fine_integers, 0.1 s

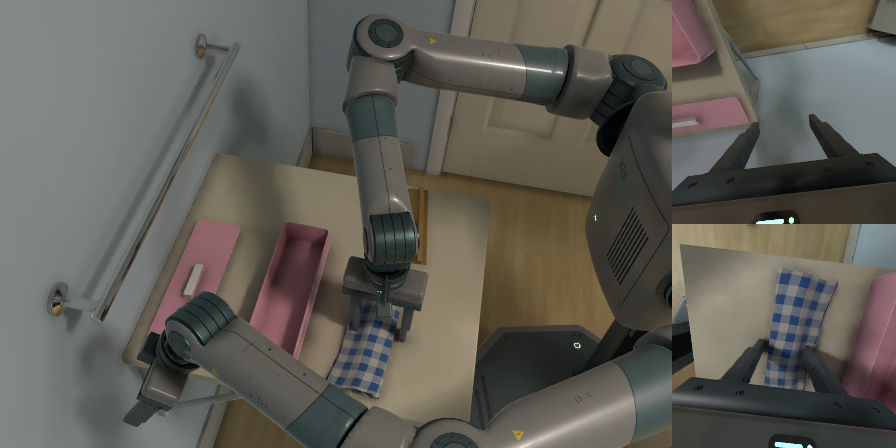R 501 49 16, 0 0 -100, 96 -29 0, 73. L 873 188 93, 46 -12 -88, 24 97 0, 92. Base. Camera 616 648 1057, -3 -62 -78, -100 3 2
50145,4930,1618,25223,18704,-77,7307,87324,18815,9258,3251,26346,-851,9201,0,0,0

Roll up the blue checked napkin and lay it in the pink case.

50125,5002,1470,25230,18704,0,6096,87305,18802,9338,3256,26337,-849,9201,1,-6,1
